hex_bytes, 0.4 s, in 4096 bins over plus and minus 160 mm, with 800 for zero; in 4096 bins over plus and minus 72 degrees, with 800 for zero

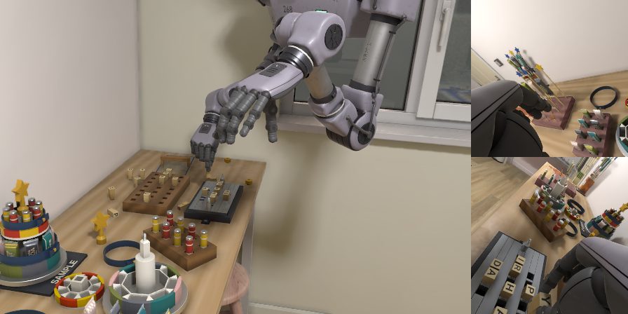R -64 511 1360, 1 100 -4, -37 -4 -93, 3, tips 14 34 124, 21 59 126, 5 45 63, -12 42 56, -28 40 51. L 33 225 765, -14 99 -10, 81 17 57, 96, tips 15 12 123, 26 -105 124, 5 -106 125, -16 -106 122, -40 -102 103. Base. Camera 620, 2 33 94, 100 -5 0

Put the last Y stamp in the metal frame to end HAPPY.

7F67EF98380F7FA8A9FFF800800800800800800800800800800800800800800800800800800800800800000800800800800800800800800800800800800800800800800800800
